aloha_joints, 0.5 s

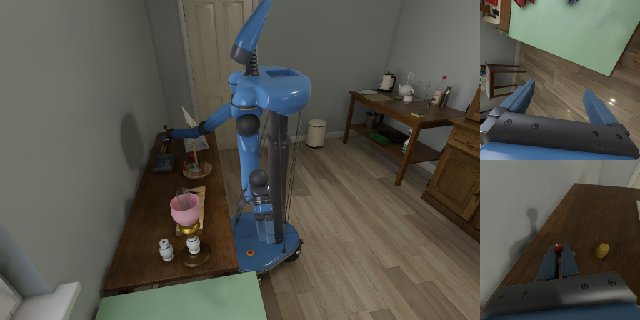R joints 27 45 37 -36 -36 -135, 716 -630 816, 49 -64 -59, -79 -61 1, 13. L joints 92 6 140 0 -103 99, 68 648 979, -2 68 -73, 17 -72 -67, 94. Torso joints 593. Base. Camera 182 1246 1668, -5 -86 -50, -100 8 -5
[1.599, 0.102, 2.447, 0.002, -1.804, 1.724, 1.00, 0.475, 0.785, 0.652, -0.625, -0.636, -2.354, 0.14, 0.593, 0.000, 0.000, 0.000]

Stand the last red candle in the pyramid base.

[1.600, 0.102, 2.448, 0.003, -1.804, 1.724, 1.00, 0.455, 0.585, 1.068, -0.501, -0.835, -2.512, 0.08, 0.593, 0.000, 0.000, 0.000]
